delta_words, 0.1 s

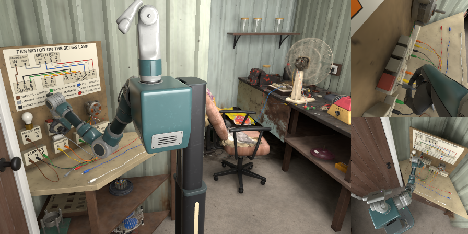R -633 550 1204, -58 81 -8, 56 46 69, 1, tips 17 34 106, 19 56 108, 6 45 63, -10 43 57, -22 42 51. Base. Camera 1520, 0 35 94, 100 0 0

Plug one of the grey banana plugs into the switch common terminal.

R left 2 away 2 tipaway 0 close 1t501505498i500496498m500500500r500500500l500500500
